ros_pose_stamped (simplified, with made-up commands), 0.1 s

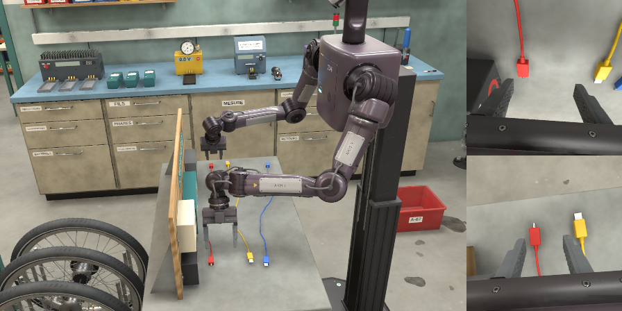R 490 -397 61, -5 -42 -91, -99 11 0, 49. L 543 220 62, 5 42 -91, -99 11 0, 80. Base. Camera 656 1340 974, -13 -88 -46, -99 16 -3
right_pose: {position: {x: 0.4904, y: -0.3968, z: 0.0614}, orientation: {x: 0.650, y: -0.729, z: 0.145, w: 0.162}}
right_gripper: {position: 0.0488}
left_pose: {position: {x: 0.5428, y: 0.2202, z: 0.0618}, orientation: {x: -0.651, y: 0.728, z: 0.145, w: 0.161}}
left_gripper: {position: 0.0800}
base: {forward: 0.0000, left: 0.0000, turn_left: 0.000}

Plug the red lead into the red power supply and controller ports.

right_pose: {position: {x: 0.4967, y: -0.4045, z: 0.0310}, orientation: {x: 0.649, y: -0.729, z: 0.145, w: 0.162}}
left_pose: {position: {x: 0.5506, y: 0.2271, z: 0.0307}, orientation: {x: -0.650, y: 0.728, z: 0.146, w: 0.161}}
base: {forward: 0.0002, left: 0.0000, turn_left: 0.000}
